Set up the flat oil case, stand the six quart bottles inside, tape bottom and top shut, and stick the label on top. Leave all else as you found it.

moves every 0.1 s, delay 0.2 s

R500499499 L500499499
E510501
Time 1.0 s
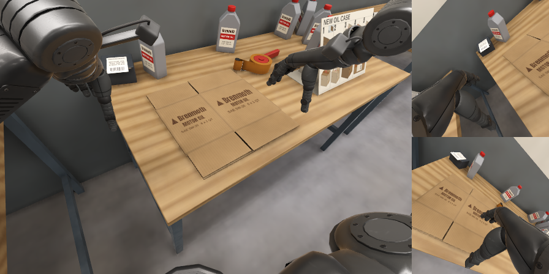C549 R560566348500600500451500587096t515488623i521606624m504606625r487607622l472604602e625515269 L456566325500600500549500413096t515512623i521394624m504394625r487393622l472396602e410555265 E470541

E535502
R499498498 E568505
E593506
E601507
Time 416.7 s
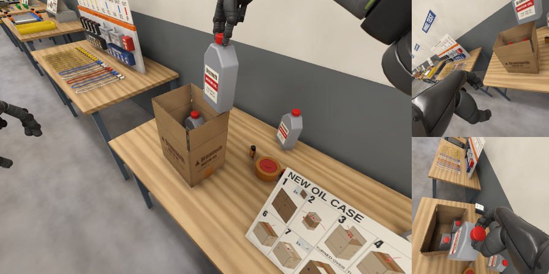C543 R511535384488599497474500597028t517525624i525567626m507568625r490543556l478542551e572515305 L413563313501599514491514401058t515489624i524417626m506416626r490460566l479461559e365554228 E500543

R460504493500494500500e468504501
R473510494501496500500e482506502
R485516495e494507503
R494523495500499500500e505511503
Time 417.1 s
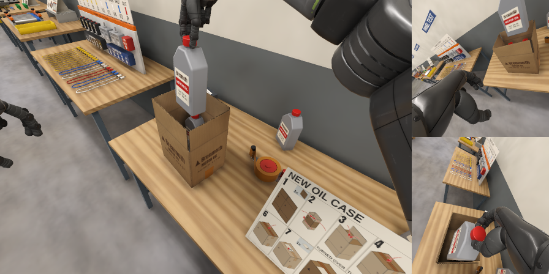C543 R491537382488599495464500593028t517525624i525567626m507568625r490543556l478542551e557516307 L413563313501599514491514401058t515489624i524417626m506416626r490460566l479461559e366554228 E500543

R499528495e510512505
R499532494e512513505
R499532494e511513505
R498528495e508511503
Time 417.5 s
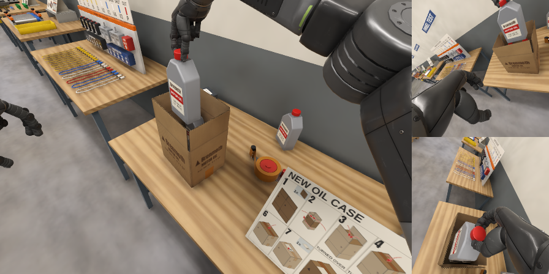C543 R486546380489599495462500593028t517525624i525567626m507568625r490543556l478542551e558519309 L413562313501599514491514401058t515489624i524417626m506416626r490460566l479461559e365553228 E500543

R499521495e507510502
R500513496e504506501
R501507497e501504501
R502501498e500501500
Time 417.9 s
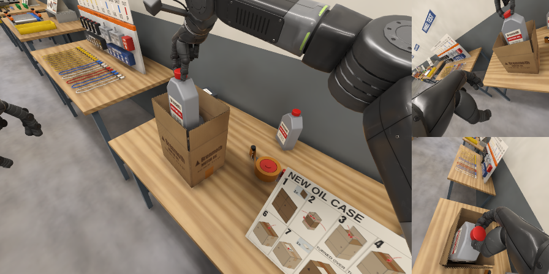C543 R485558379489599495462500593028t517525624i525567626m507568625r490543556l478542551e562524310 L413562312501599514491514401058t515489624i524417626m506416626r490460566l479461559e365554228 E500543

hold
hold
hold
hold
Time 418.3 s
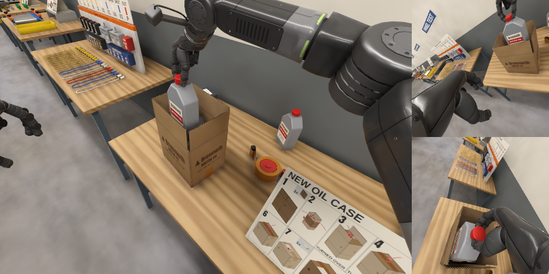C543 R485561379489599495462500593028t517525624i525567626m507568625r490543556l478542551e563525311 L413562313501599514491514401058t515489624i524417626m506416626r490460566l479461559e365554228 E500543

hold
R502496498
R503495496t504543480i495474490
hold
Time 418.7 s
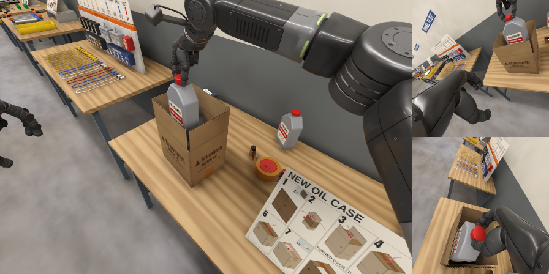C543 R485561379489599495462500593028t517525624i525567626m507568625r490543556l478542551e563525311 L413563313501599514491514401058t515489624i524417626m506416626r490460566l479461559e365554228 E500543

R503495497
hold
hold
hold
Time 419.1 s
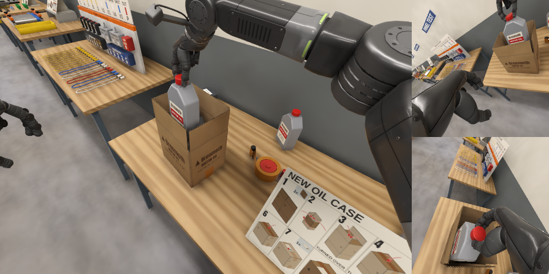C543 R485561378489599495462500593028t516525624i525567626m507568625r490543556l478542551e564525310 L413563313501599514491514401058t515489624i524417626m506416626r490460566l479461559e365554228 E500543

R501498498
R501502498
R501508498501499501500
R502514499
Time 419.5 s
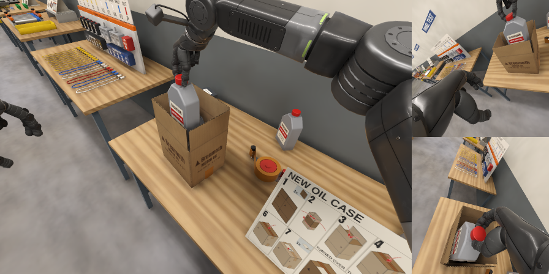C543 R485561378489599495462500593028t516525624i525567626m507568625r490543556l478542551e564525310 L413563313501599514491514401058t515489624i524417626m506416626r490460566l479461559e365554228 E500543

R502518499
R502521499e501509503
R501521498e501508502
R501518498e500507502
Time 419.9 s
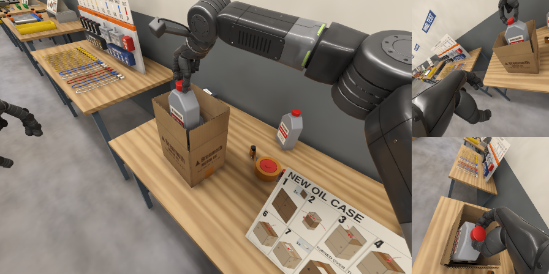C543 R485567378488599496461499592028t516525624i525567626m507568625r490543556l478542551e565528311 L413563313501599514491514401058t515489624i524417626m506416626r490460566l479461559e365554228 E500543

R501515498e500507502
R502515499e500507502
R501521499e501511502
R501529499e500514503
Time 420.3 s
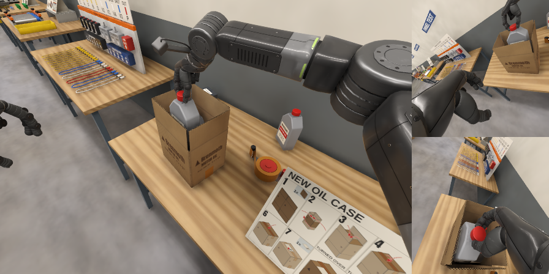C543 R485576378488599496461499592028t516525624i525567626m507568625r490543556l478542551e566531312 L413562312501599514491514401058t515489624i524417626m506416626r490460566l479461559e365553228 E500543

R501542498e500521504
R501550498e499524504
R501555498e498529504
R501556498e495529504
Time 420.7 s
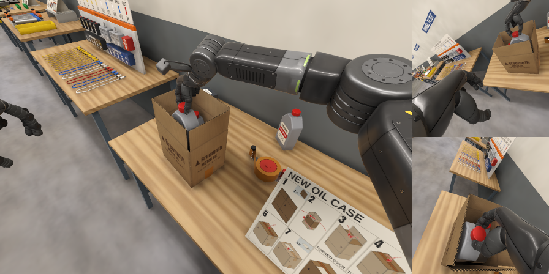C543 R485588378488599496461499592028t516525624i525567626m507568625r490543556l478542551e567537313 L413562313501599514491514401058t515489624i524417626m506416626r490460566l479461559e365553228 E500543

R501553498e495529502
R501548498e494526501
R501537499e493521501
R502526499e495514500
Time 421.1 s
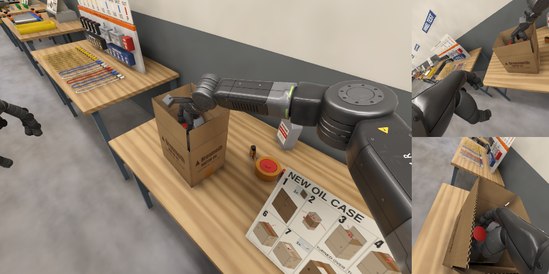C543 R485610378488599495461500592028t515525624i525567626m507568625r490543556l478542551e566548314 L413562313501599514491514401058t515489624i524417626m506416626r490460566l479461559e365554228 E500543

R501514499
R502513498
Rt506543479i495474489m498479490
hold
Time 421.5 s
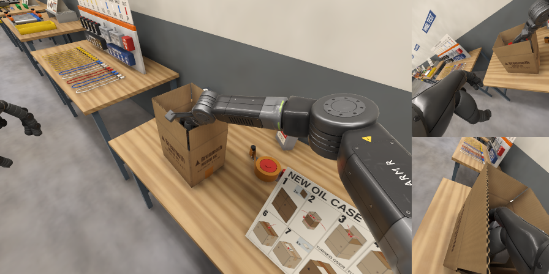C543 R485620379489599496461500592028t515525624i525567626m507568625r490543556l478542551e564553315 L413562313501599514491514401058t515489624i524417626m506416626r490460566l479461559e365554229 E500543

Rt505543479i495477491m499478489
hold
hold
hold
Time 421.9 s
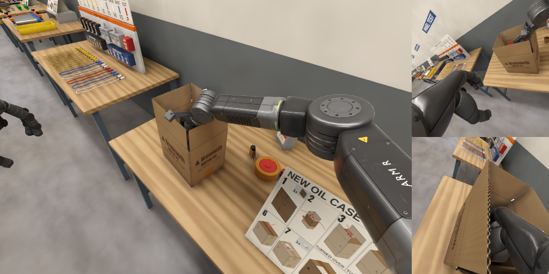C543 R485621379491599494461502592027t516525624i525567626m506567625r490543556l478542551e562553315 L413562313501599514491514401058t515489624i524417626m506416626r490460566l479461559e365554229 E500543

R501508499
R501504499
R500498500
R498493503
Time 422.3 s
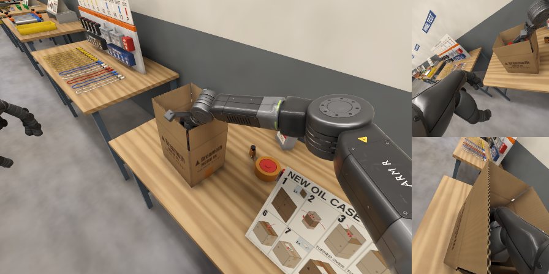C543 R485621379491599493461503592028t515525624i524567626m507568625r490543556l478542551e562553315 L413562313501599514491514401058t515489624i524417626m506416626r490460566l479461559e365554229 E500543

R494490508
R490490513
R488492514
R488497513
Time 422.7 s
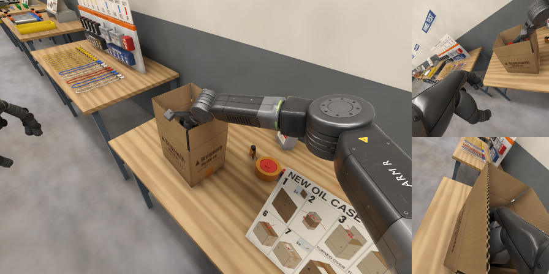C543 R484620380489599494461501592028t515525624i524567626m507568625r490543556l478542551e562554314 L413562313501599514491514401058t515489624i524417626m506416626r490460566l479461559e365553228 E500543

R492501509
R497504505
R503505498
R507503493
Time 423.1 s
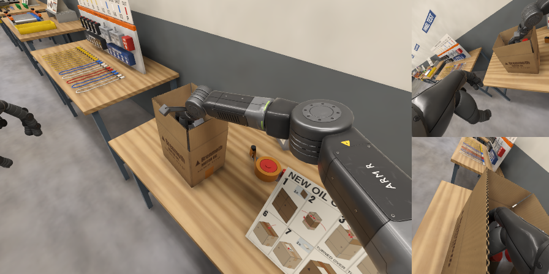C543 R480620385488599495461500592028t515525624i524567626m507568625r490543556l478542551e555556314 L413562312501599514491514401058t515489624i524417626m506416626r490460566l479461559e366553228 E500543

R509499490
R510497488
R510496487e513494502
R510497487e513492501
